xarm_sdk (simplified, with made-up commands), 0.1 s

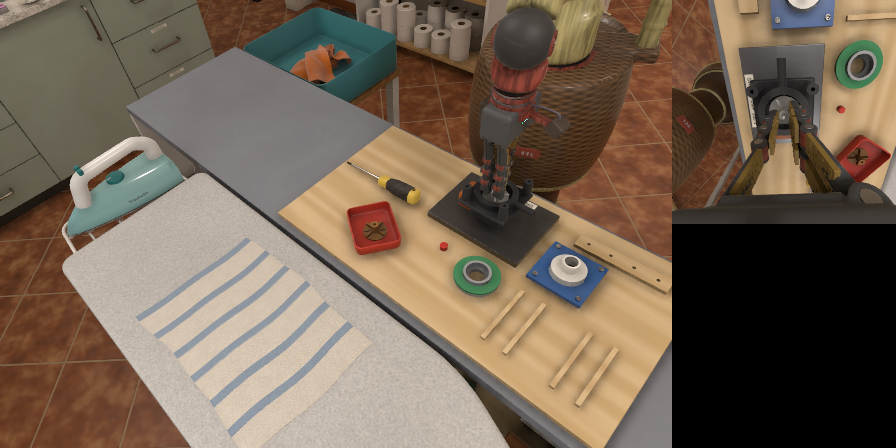R 526 -26 111, -1 0 -100, 93 -36 -1, 15. Camera 1192 33 747, -56 -35 -75, -41 90 -12
arm.set_servo_cartesian([526.2, -26.5, 111.1, -179.6, -0.1, 68.9])
arm.set_gripper_position(98)

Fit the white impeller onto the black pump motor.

arm.set_servo_cartesian([526.4, -26.1, 110.0, -179.6, 0.0, 68.8])
arm.set_gripper_position(182)
